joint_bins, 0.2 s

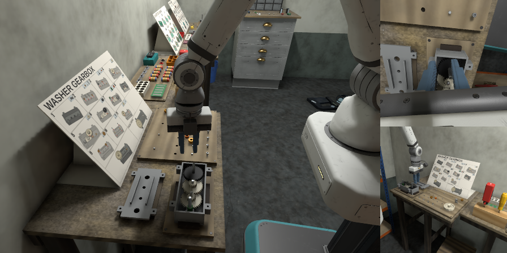R joints -11 31 118 0 31 -95, 514 87 97, 0 0 -100, -96 -26 0, 25. Torso joints 541. Base. Camera 429 581 517, 13 -81 -57, -99 -17 1

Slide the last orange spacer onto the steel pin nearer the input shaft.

149 132 125 129 127 94 58 128 128 128 128
